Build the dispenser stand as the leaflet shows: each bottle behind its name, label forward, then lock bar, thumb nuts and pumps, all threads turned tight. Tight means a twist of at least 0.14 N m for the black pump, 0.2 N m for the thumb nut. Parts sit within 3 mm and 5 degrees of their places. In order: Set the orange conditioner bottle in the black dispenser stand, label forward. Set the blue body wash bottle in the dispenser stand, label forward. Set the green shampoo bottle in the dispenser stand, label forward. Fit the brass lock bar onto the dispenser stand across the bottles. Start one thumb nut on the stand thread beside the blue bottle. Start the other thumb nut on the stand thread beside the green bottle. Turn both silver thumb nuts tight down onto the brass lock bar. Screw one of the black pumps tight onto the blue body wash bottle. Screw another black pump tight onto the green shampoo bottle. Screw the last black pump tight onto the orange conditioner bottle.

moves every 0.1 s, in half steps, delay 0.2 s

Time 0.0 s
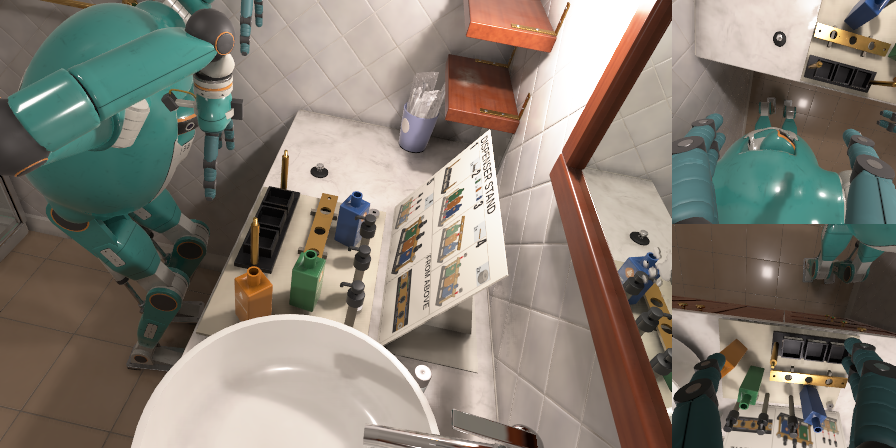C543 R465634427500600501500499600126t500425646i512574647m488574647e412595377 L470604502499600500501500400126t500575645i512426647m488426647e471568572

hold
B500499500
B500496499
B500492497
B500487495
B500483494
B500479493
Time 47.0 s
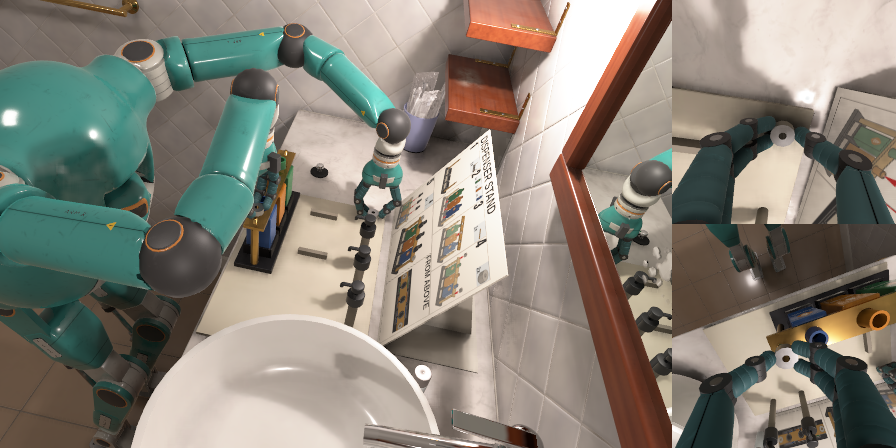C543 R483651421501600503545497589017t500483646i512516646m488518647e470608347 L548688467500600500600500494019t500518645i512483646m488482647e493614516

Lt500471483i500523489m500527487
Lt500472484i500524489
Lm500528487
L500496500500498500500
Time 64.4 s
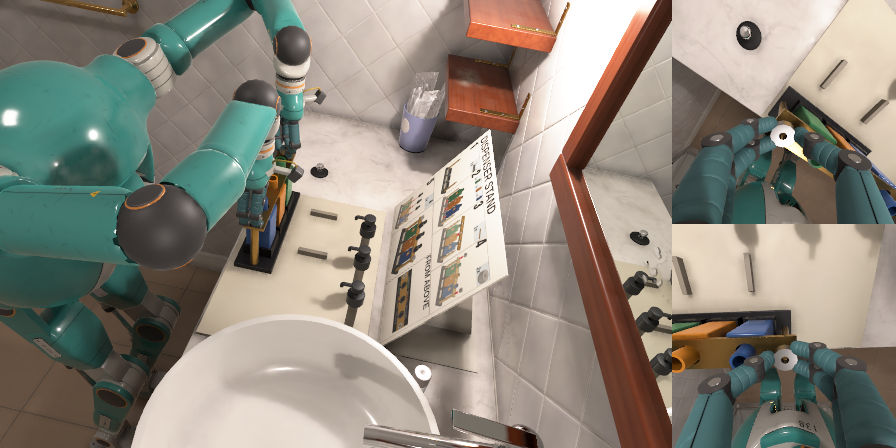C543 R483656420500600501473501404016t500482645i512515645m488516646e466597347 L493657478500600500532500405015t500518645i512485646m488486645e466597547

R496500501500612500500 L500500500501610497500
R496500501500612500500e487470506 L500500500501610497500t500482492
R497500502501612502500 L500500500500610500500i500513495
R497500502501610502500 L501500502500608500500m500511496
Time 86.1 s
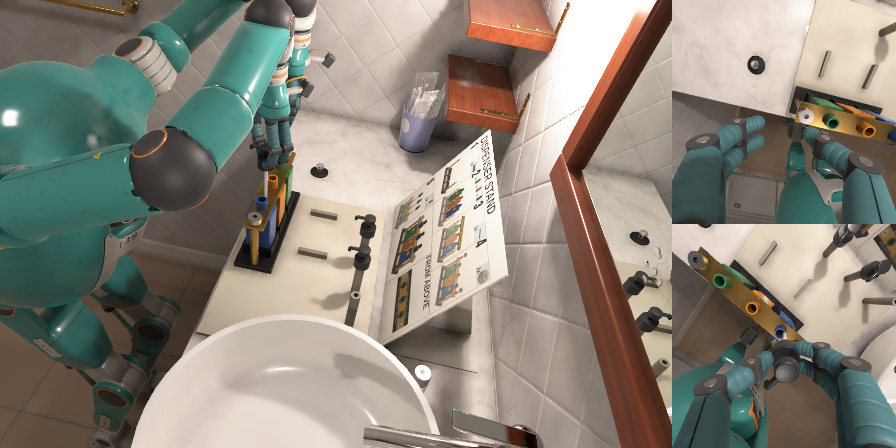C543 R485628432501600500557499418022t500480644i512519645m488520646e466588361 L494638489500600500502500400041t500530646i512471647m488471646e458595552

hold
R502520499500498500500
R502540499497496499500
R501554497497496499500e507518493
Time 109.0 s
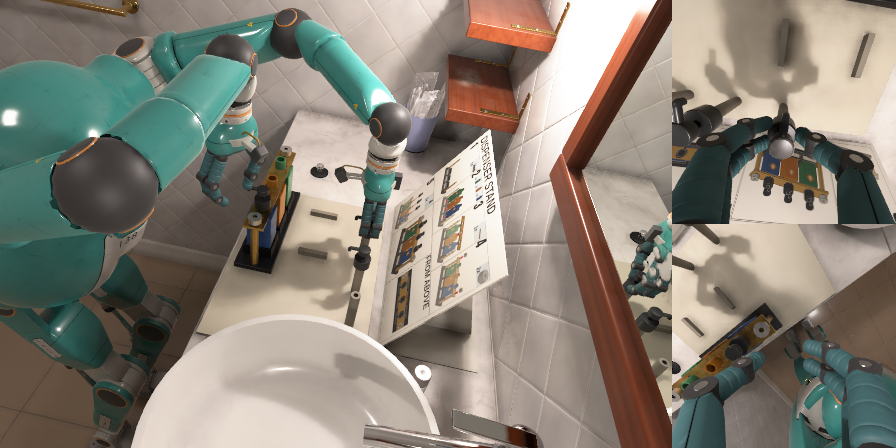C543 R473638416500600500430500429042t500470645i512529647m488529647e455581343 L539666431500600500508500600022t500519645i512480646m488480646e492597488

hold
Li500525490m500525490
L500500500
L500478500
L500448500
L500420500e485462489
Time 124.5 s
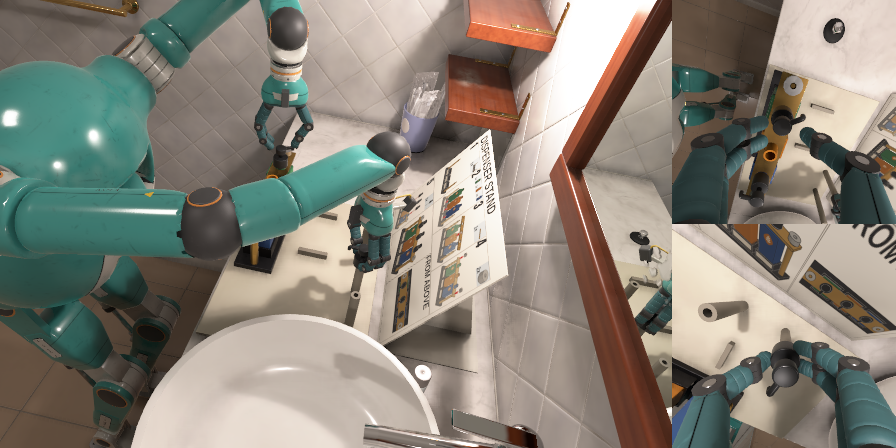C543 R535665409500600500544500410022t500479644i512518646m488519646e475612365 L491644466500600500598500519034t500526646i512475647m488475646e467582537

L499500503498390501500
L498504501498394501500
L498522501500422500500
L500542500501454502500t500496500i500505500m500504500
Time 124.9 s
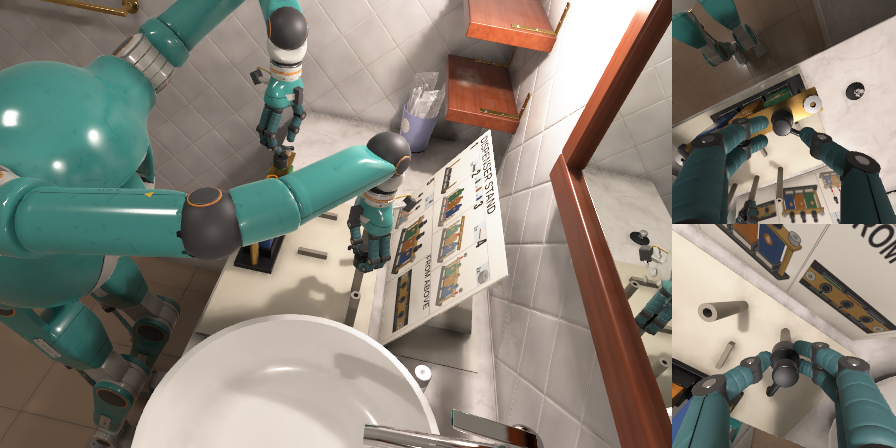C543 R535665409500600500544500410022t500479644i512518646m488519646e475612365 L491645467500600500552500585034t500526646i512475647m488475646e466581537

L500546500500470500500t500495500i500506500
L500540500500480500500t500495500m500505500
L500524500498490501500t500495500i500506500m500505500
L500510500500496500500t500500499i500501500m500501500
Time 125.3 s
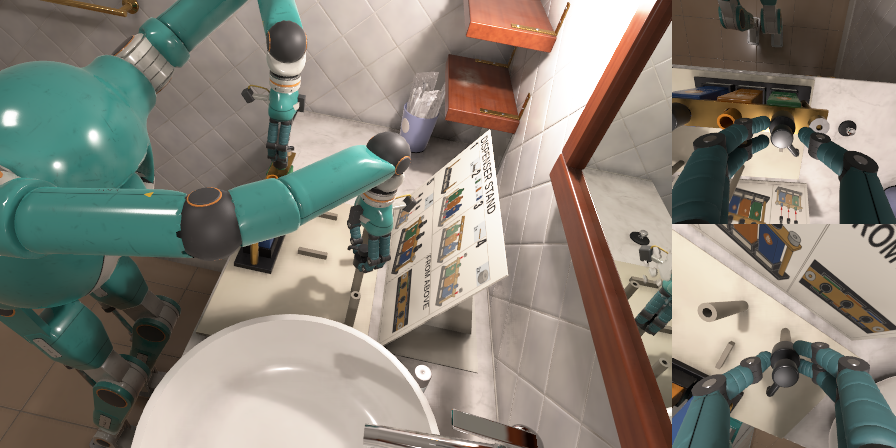C543 R535665409500600500544500410022t500479644i512518646m488519646e475612365 L491652467500600500512500599028t500523646i512478647m488477646e467582537

Lt500488496i500510497m500508498
Lt500476489i500519492m500517493
L501500502500508500500t500468483i500526488m500524489
L501500502500548500500t500470484m500524490
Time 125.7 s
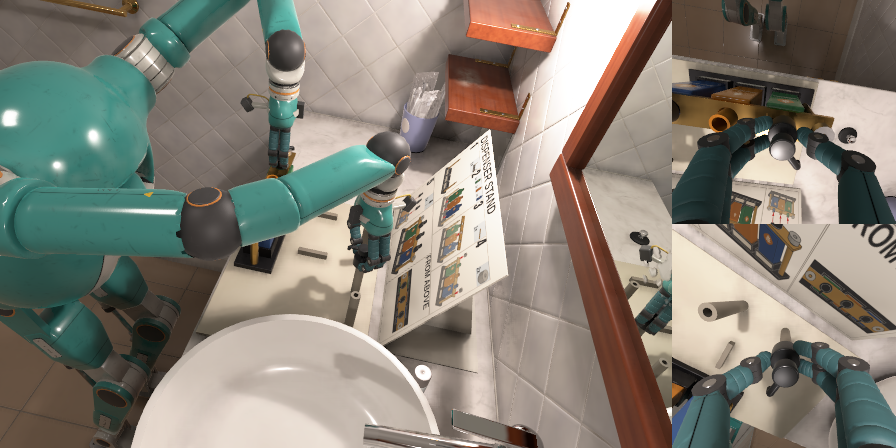C543 R535665409500600500544500410022t500479644i512518646m488519646e475612365 L491655467500600500507500600025t500522645i512480647m488479647e468583537

L502500499500590500500t500475488i500521491m500520492
L502500499500610500500t500479491i500518493m500516494e504508502
L502500499502614499500
L501500497502614499500
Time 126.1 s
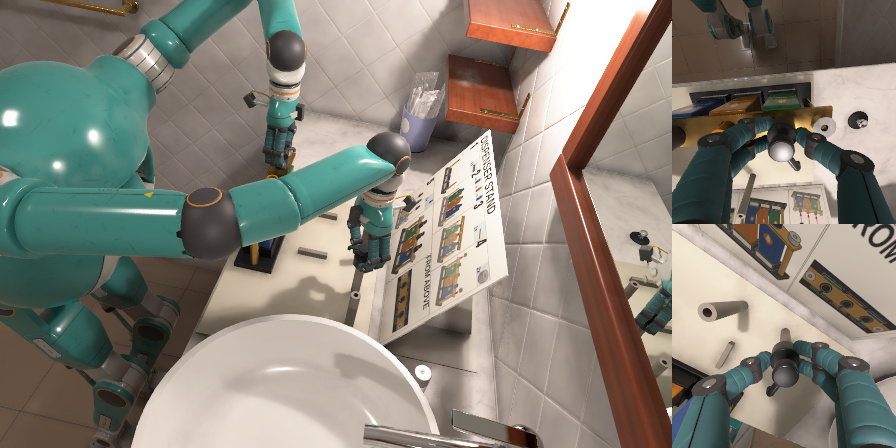C543 R535665409500600500544500410022t500479644i512518646m488519646e475612365 L491655467500600500541500591021t500519644i512481646m488480646e468585537

L501500497502614499500
L501500497502614499500e504504499
L501500497499614498500
L499500496499614498500
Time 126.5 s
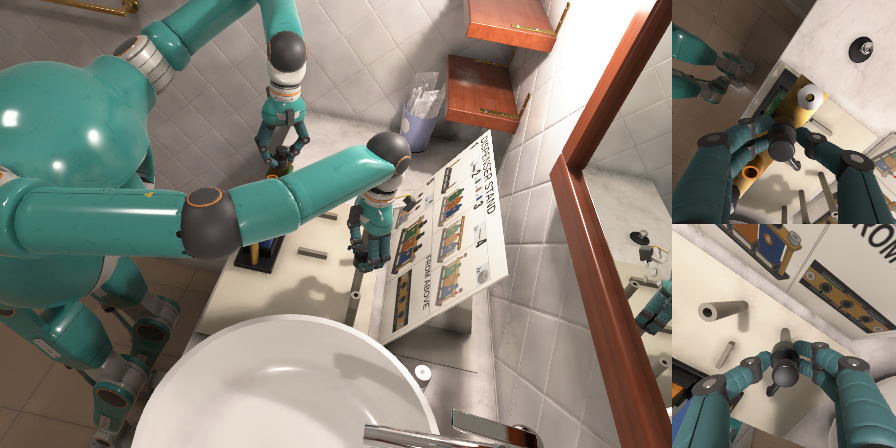C543 R535665409500600500544500410022t500479644i512518646m488519646e475612365 L491655467500600500596500530022t500520645i512481646m488480646e470587537

L499502498502614499500t500477490i500519493m500518494
L499502498502614499500t500478491i500518493m500517494e504506499
L499500498502614499500t500477490i500519493m500518494
L496500498501614497500t500474487i500522491m500520492
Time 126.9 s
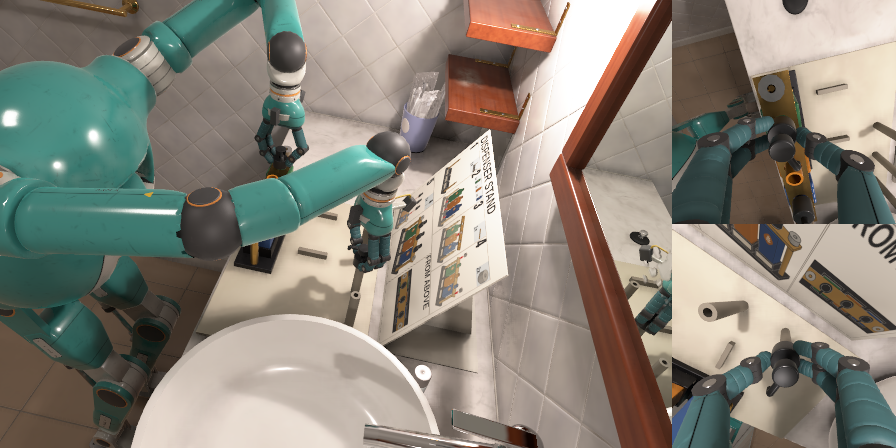C543 R535665409500600500544500410022t500479644i512518646m488519646e475612365 L491655466500600500585500448022t500520645i512481646m488480646e471589538

L497500499499614498500t500476489i500520492m500518493
L498500501500614500500t500477490i500519493m500518494e502508503
L498500501500614500500t500475489i500521492m500519493
L497500499502614499500t500476489i500520492m500518493
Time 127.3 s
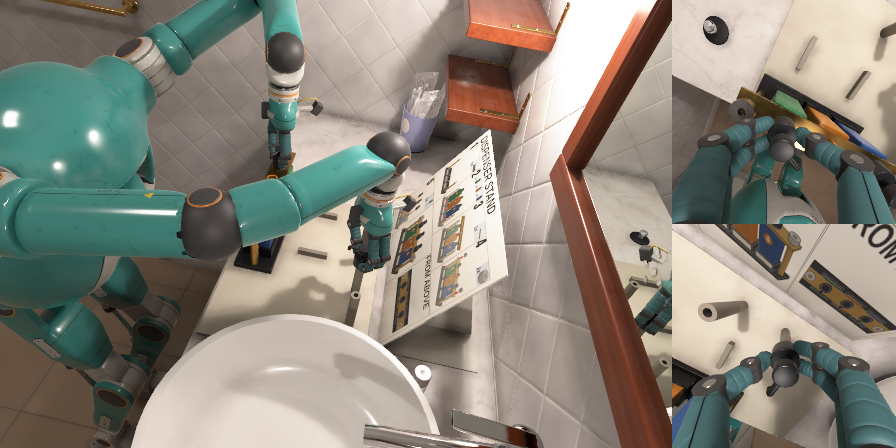C543 R535665409500600500544500410022t500479644i512518646m488519646e475612365 L491655466500600500516500401022t500520645i512481646m488480646e472592538

L498502501502608499500t500477490m500518494e502506503
L498500501500578500500t500478490i500519493m500517494
L498500501498544501500t500475489i500521492m500518494
L498500501498530501500t500472486i500523490m500520492
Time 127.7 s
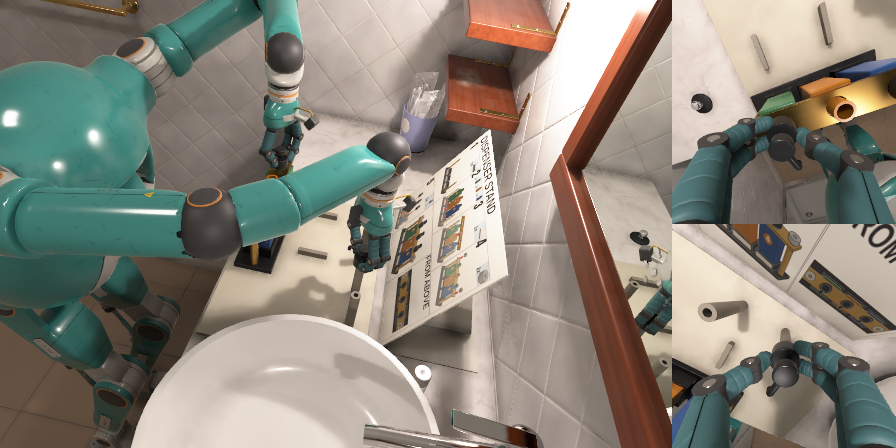C543 R535665409500600500544500410022t500479644i512518646m488519646e475612365 L490655466500600501437501422021t500520645i512481646m488481646e473593538

L500500500500528500500t500470484i500526489m500522491
L500500500500494500500
hold
hold
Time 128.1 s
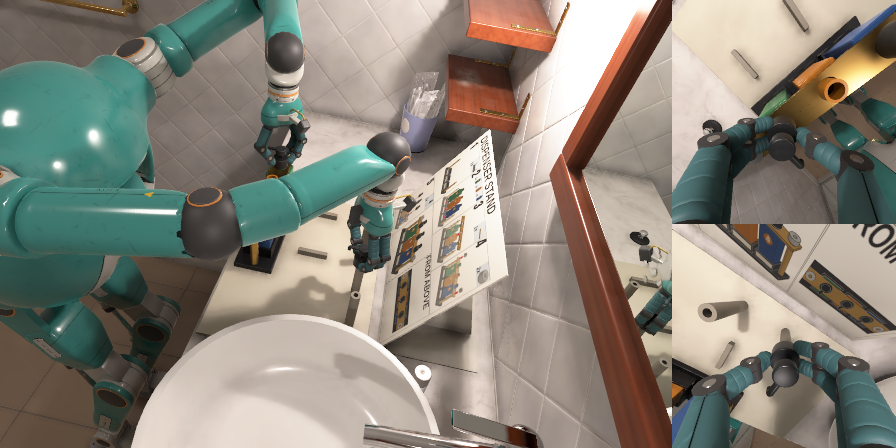C543 R535665409500600500544500410022t500479644i512518646m488519646e475612365 L490655466500600500418500442021t500520645i512481646m488482645e473594539

hold
hold
R500472500 Lt500478490i500518493m500516494
R500442500 L500498500t500493498i500506499m500505499
R500418500 Lt500501500i500499500m500499500
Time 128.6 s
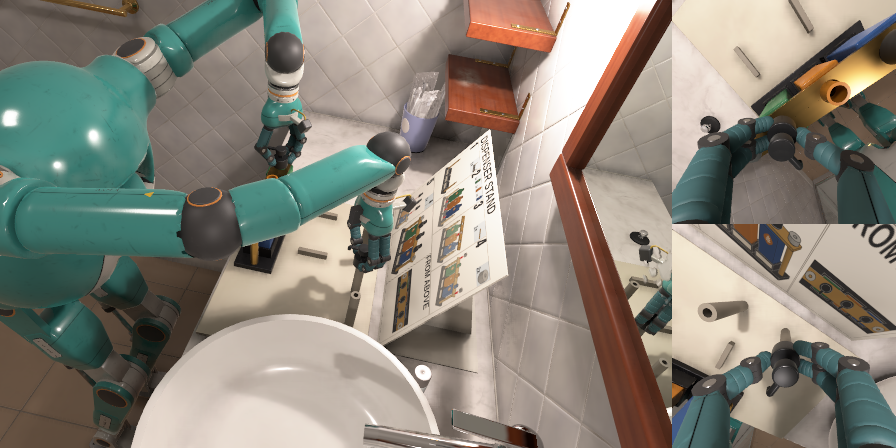C543 R535665409500600500544500410022t500479644i512518646m488519646e475612365 L490656466500600500423500436021t500519645i512481646m488482645e473594539

R498410501 L500494500t500502500i500498500m500498500
R498420501 L500476500t500503500i500497500m500497500
R497440502 L500456500i500497500m500497500
R483458514 L500448500i500497500
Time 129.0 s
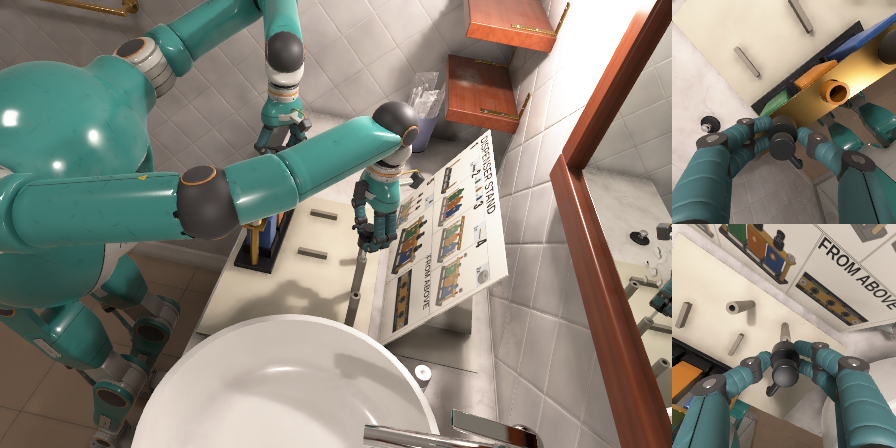C543 R535649409500600500544500410022t500479644i512518646m488519646e473604369 L490655466500600500423500436026t500522645i512479647m488479646e473594539

R465470531 L501454504t500502500m500498500
R443478548 L506464520t500502500m500498500
R426480562 L517472539t500502500e475496524
R421480569 L527478564
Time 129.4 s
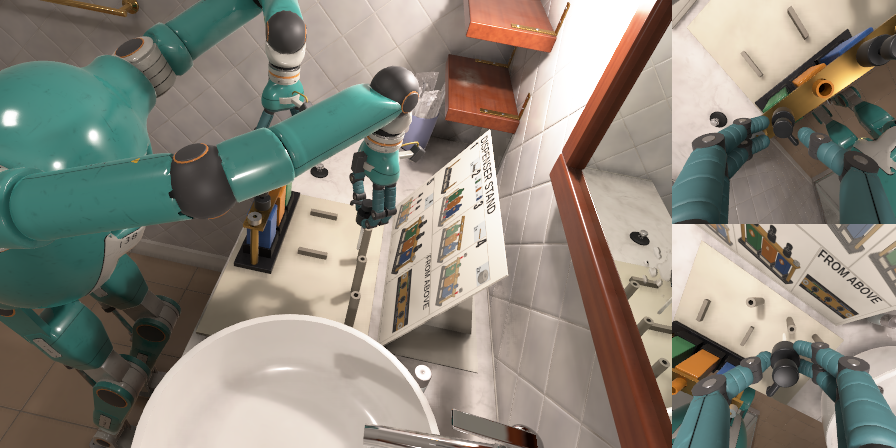C543 R531639412500600500544500410022t500479644i512518646m488519646e472599370 L490645467500600500423500436031t500524645i512476647m488477646e472591539

R419480570i500486496m500481492 L534480581
R419482570501502502500 L535482587
R419482570 L536482584
R419482570i500486495 L530486572
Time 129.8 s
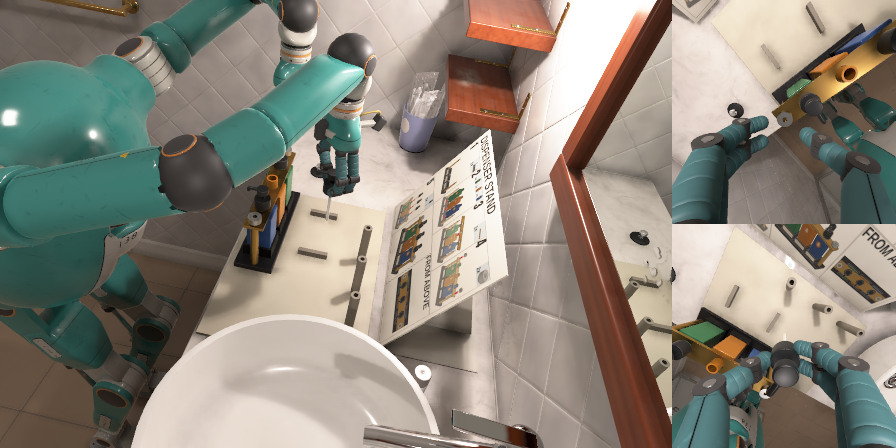C543 R514635427500600500544500410022t500479644i512518646m488519646e470594369 L496640479499600500423499436034t500526645i512475647m488475646e465593546

R421480569500500500500 L523490555
R430482560 L513500533
R443488548e488478528 L507510514
R462496533
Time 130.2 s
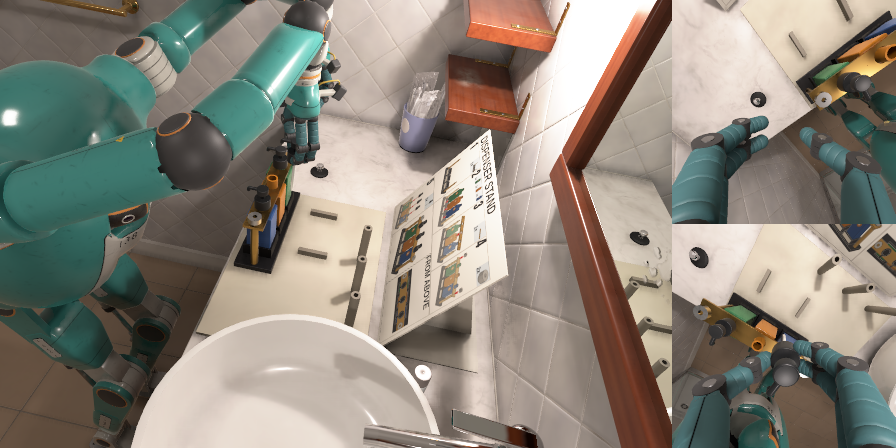C543 R497631442500600500543500410022t500479644i512518647m488519646e468590375 L502636495499600500423499436034t500526645i512475647m488475646e459596553

R481502518
R493502507 L499500498499500498500
hold
L500500500
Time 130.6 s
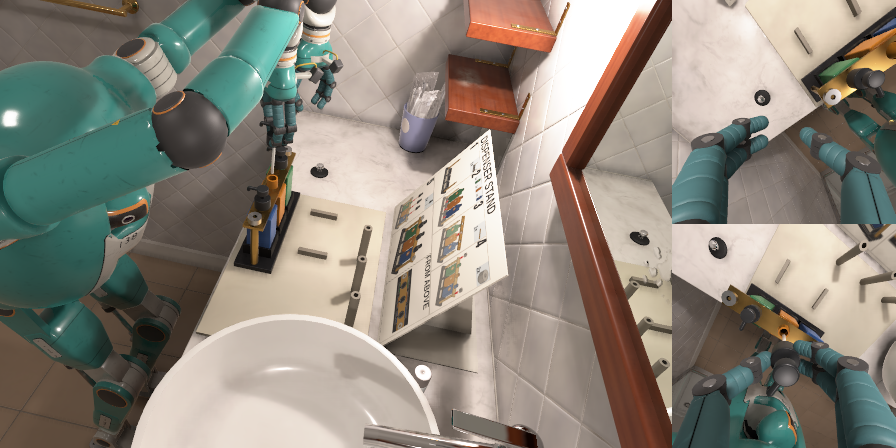C543 R488629450500600500543500410022t500479644i512518647m488519646e467586380 L503638497499600500423500436034t500526645i512475647m488475646e458597553

hold
R500502500502500499500
R501520497501500497500
R501538497499498496500
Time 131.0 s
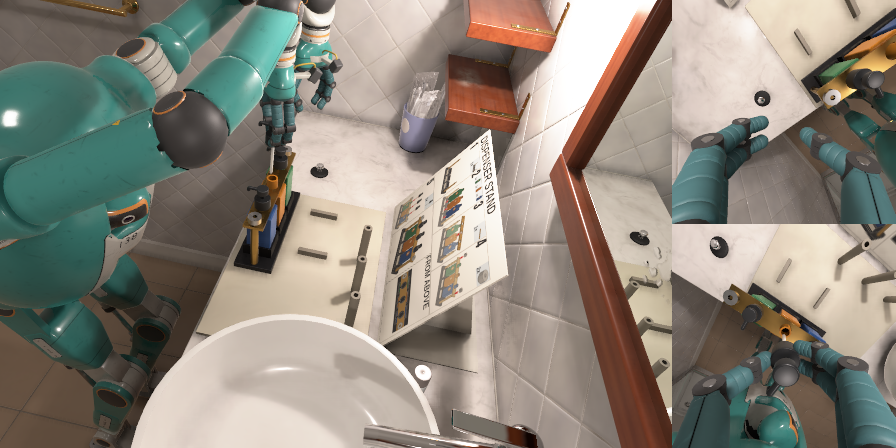C543 R487630450500600500543500410022t500479644i512518647m488519646e467587380 L503638497500600500423500436034t500526645i512475647m488475646e458597554

R502552499499498496500
R502556499
R502560499
R500556500
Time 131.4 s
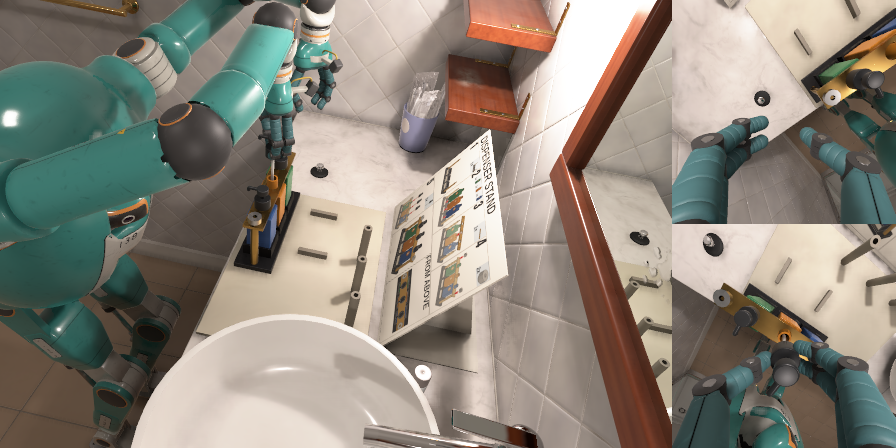C543 R488638450503600500544499410022t500479644i512518647m488519646e468589378 L503638497500600500423500436034t500526645i512475647m488475646e458597554

R498544501
R500530500
R500514500
hold
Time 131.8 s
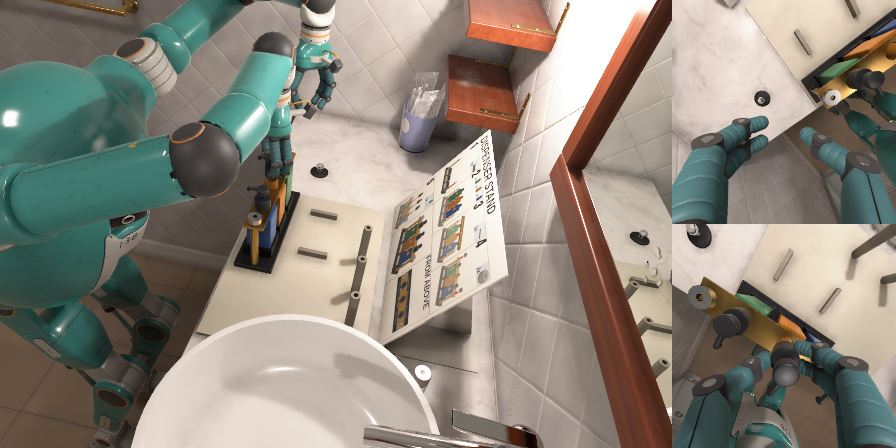C543 R488649450503600500544499410022t500479644i512518647m488519646e471595376 L503638497500600500423500436034t500526645i512475647m488475646e458597554

hold
R500500500500498500500
R500500500496496501500
R498504501496496501500
R499506503497496499500
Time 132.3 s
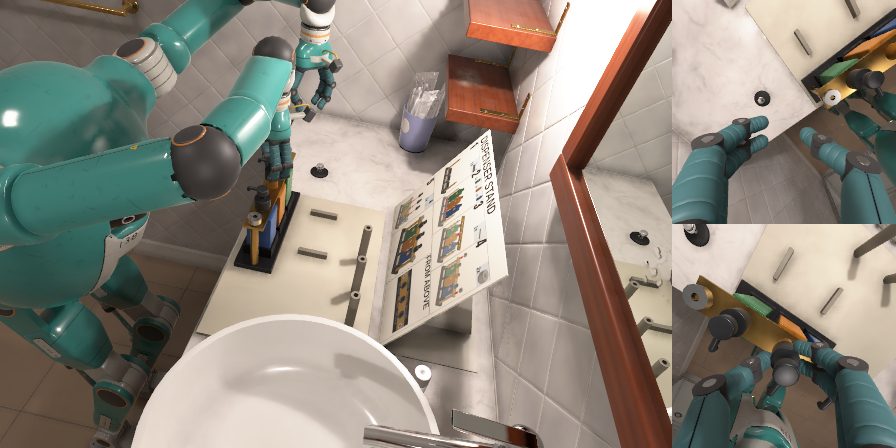C543 R488650450503600500545499411022t500479644i512518647m488519646e471596376 L503638497500600500423500436034t500526645i512475647m488475646e458597554

R500510500
R502510499
R500510500
R500510500
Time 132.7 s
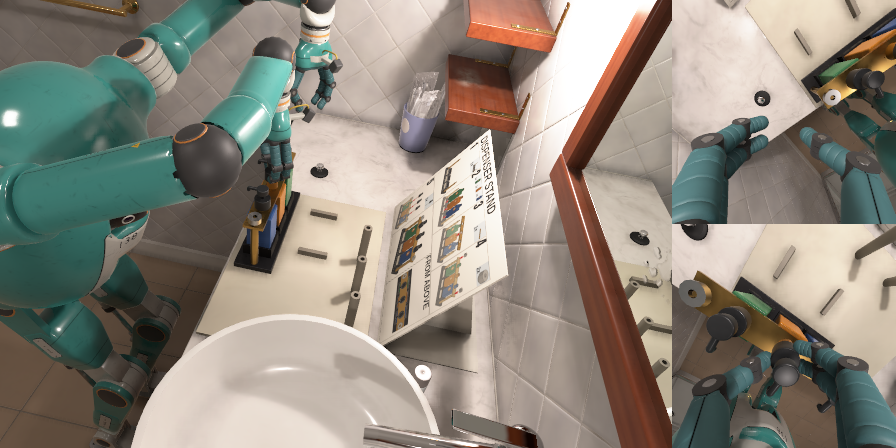C543 R487652450503600498547497412022t500479644i512518647m488519646e471596378 L503638497500600500423500436034t500526645i512475647m488475646e458597554

hold
R500502500
Rt500520492i500485494
hold
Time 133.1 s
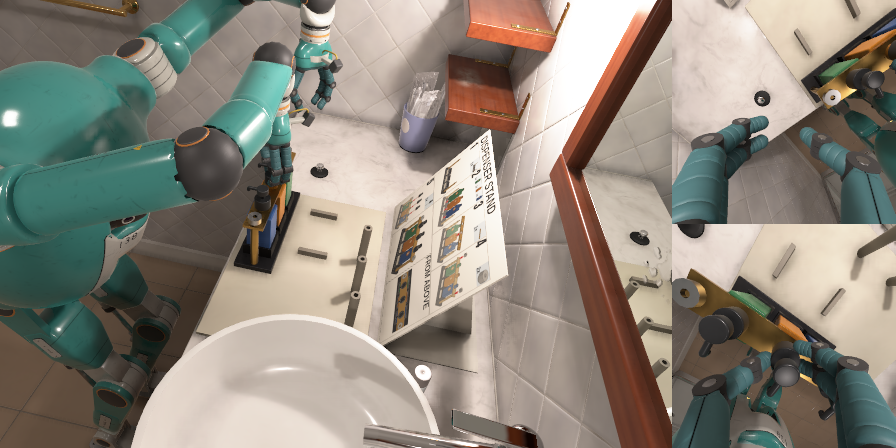C543 R488653450503600498547497412022t500479644i512518647m488519646e472597377 L503638497500600500423500436034t500526645i512475647m488475646e458597554

hold
R500502500500544500500t500518493i500487495m500483493
R503502501500588500500t500517494i500488496m500484494
R503502501500604500500t500518493i500487495m500482493e491478508
R503502501500606500500t500520492i500486495m500481492
R502502499500606500500t500522491i500484494m500480492
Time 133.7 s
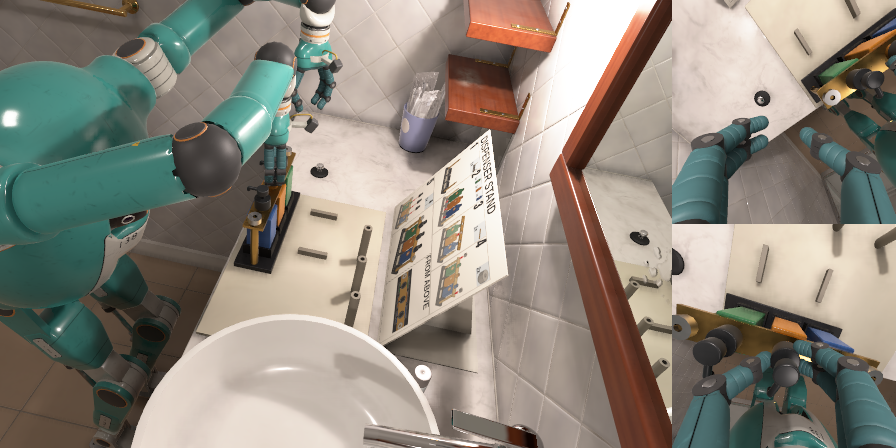C543 R488653450501600497507497400022t500479645i512518646m488519646e471596378 L503638497500600500423500436034t500526645i512475647m488475646e458597554

R502502499500606500500t500519493i500487495m500482493
R502502499498606501500t500521491i500485494m500481492
R502502499500606500500t500520492
R500502500500604500500i500486495e488476501
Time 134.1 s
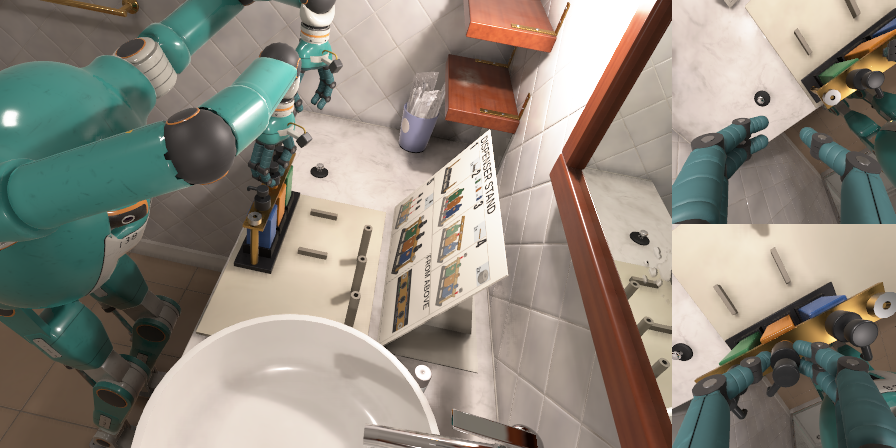C543 R488654450499600497433497425022t500479645i512518646m488519646e469592379 L503638497500600500423500436034t500526645i512475647m488475646e458597554

R502502499500606500500
R502502499500606500500
R499502498500604500500t500518493i500488495m500483493
R499502498500606500500t500520492i500486495m500482493e485472506
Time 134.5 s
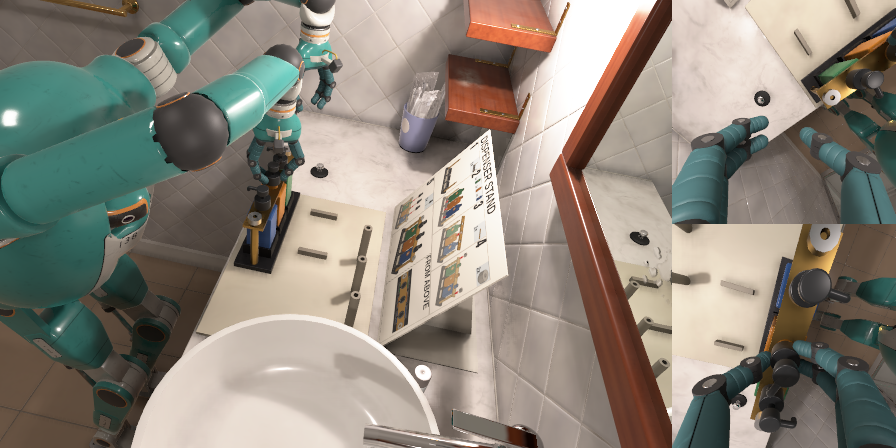C543 R488654449497600499400497495022t500479645i512518646m488519646e467587379 L503638497500600500423500436034t500526645i512475647m488475646e458597554

R499502498500606500500
R500502500501604502500i500485495
R500502500501598502500t500516494i500489496m500486494
R500502500500566500500t500505499i500496499m500495499
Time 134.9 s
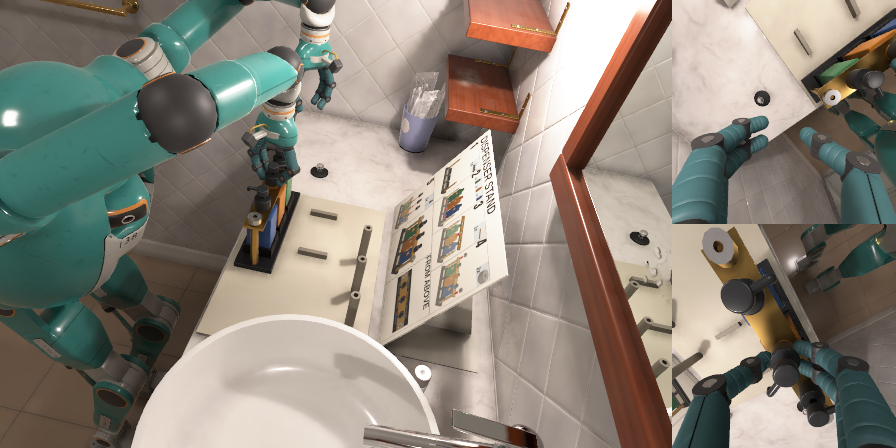C543 R488654449497600501427497568022t500479645i512518646m488519646e464581380 L503638497500600500423500436034t500526645i512475647m488475646e458597554

R498498501500528500500t500499500i500501500m500501500
R500482500496498498500t500498500i500502500m500502500
R500464500495480496500t500497500i500503500m500503500
R500448500498468497500i500503500
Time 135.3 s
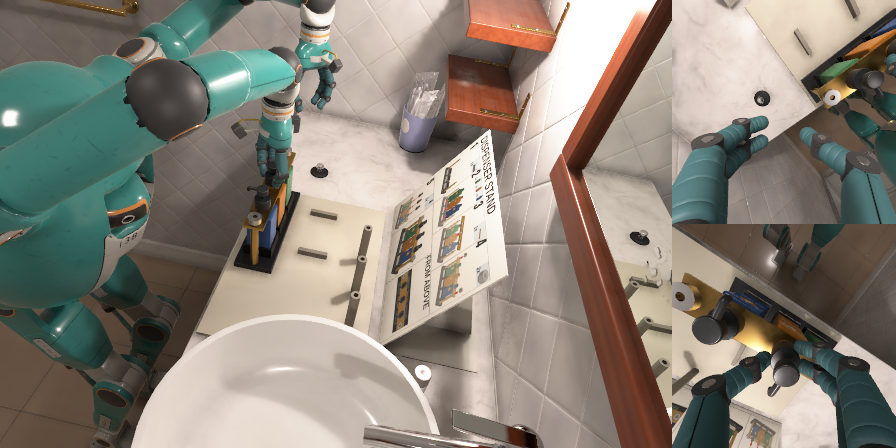C543 R488653449498600502459497591025t500478645i512519647m488521646e461577380 L503638497500600500423500436034t500526645i512475647m488475646e458597554

R502448499499458498500i500505500m500503500
R503468501500432500500t500499500 L500500500
R503490501500406500500t500498500m500502500
R503500501500392500500e517524493
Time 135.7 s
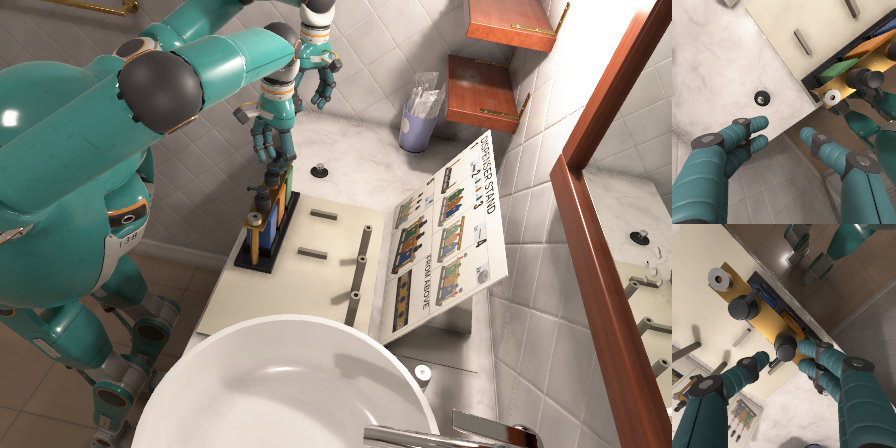C543 R488643449500600500434500575031t500475645i512523647m488524646e459575380 L503638497500600500423500436034t500526645i512475647m488475646e458597554

R501500502500388500500
R499500503500390500500
R499502503500390500500
R499502503500390500500
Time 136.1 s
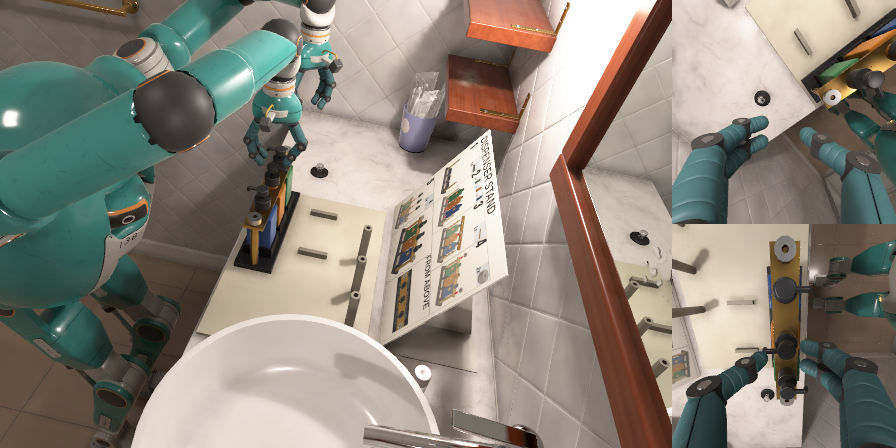C543 R488643449500600500400500505034t500474645i512525647m488525646e463580379 L503638497500600500423500436034t500526645i512475647m488475646e458597554

R499500503500390500500
R499500503500390500500
R498500501500390500500e510518500
R498502501500390500500
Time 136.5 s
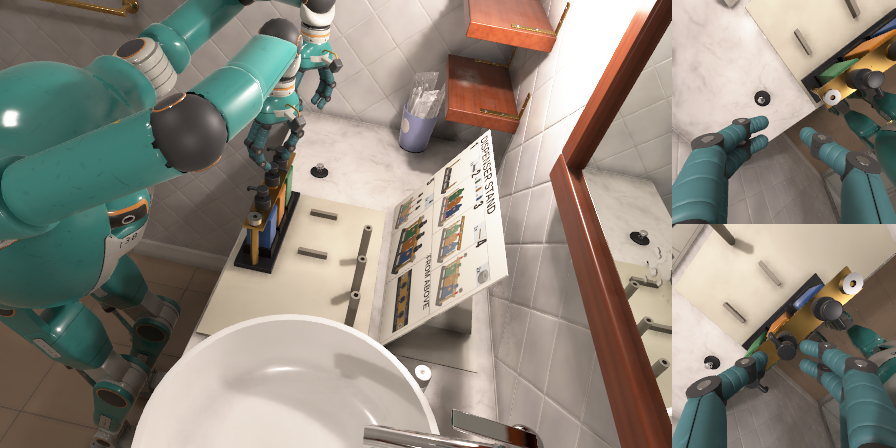C543 R488643450500600500429500429034t500473645i512525647m488525646e467586378 L503638497500600500423500436034t500526645i512475647m488475646e458597554

R497500502500390500500
R497502499500390500500
R500500500500390500500
R499500498500390500500
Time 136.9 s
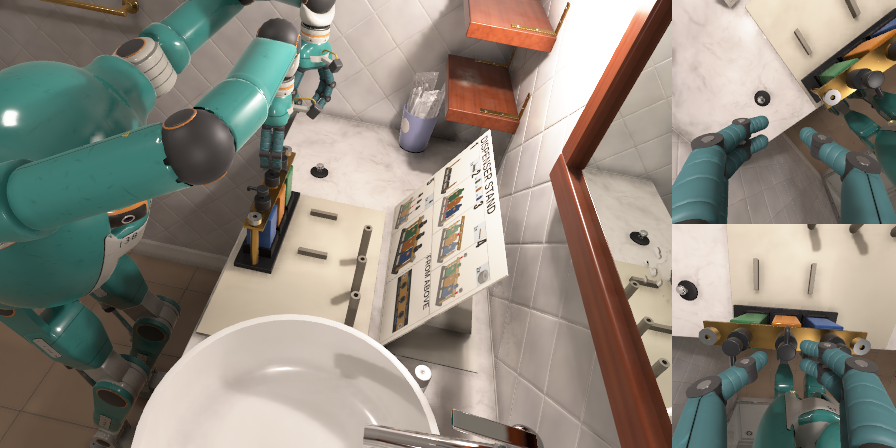C543 R488643450500600500504500400034t500473645i512525647m488525646e469591378 L503638497500600500423500436034t500526645i512475647m488475646e458597554

R497500499500390500500
R497500499500388500500
R497500499500390500500
R499500498500390500500e504512499
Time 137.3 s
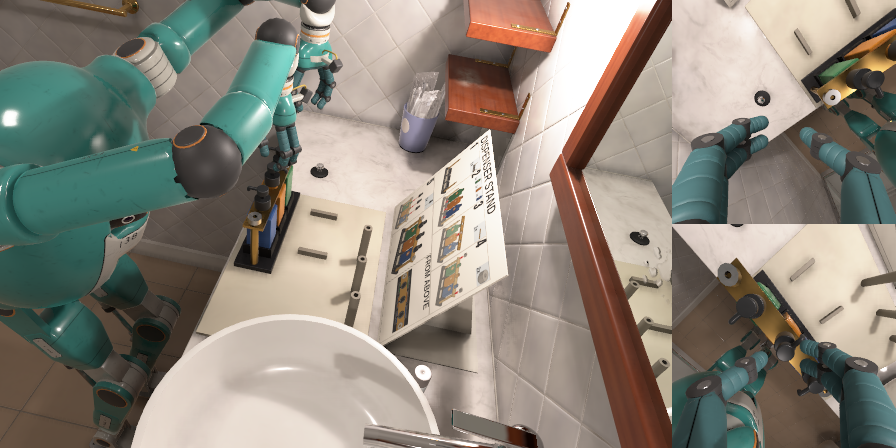C543 R487643450500600500577500436034t500473645i512525647m488525646e471596377 L503638497500600500423500436034t500526645i512475647m488475646e458597554

R499502496500388500500
R501500497500388500500
R499500498500390500500e500498500
R501500497500388500500
